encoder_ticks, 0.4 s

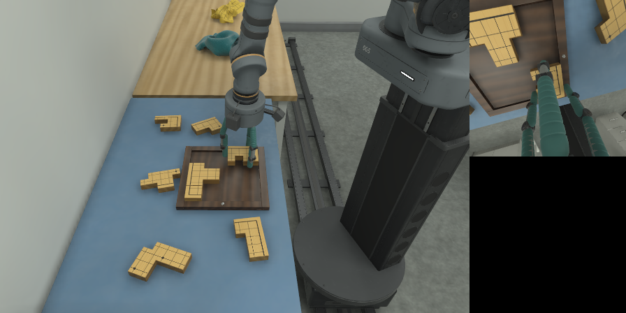R joints -55 95 71 100 -34 8 -20, 421 -123 38, 0 -8 -100, 17 -98 8, 76. Torso joints 868. Base. Camera 713 562 694, -27 -69 -67, -93 37 1
1420,3132,2853,3189,1657,2138,1822,76,868,0,0,2048

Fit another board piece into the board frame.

1418,3135,2857,3184,1658,2139,1825,68,868,0,0,2048
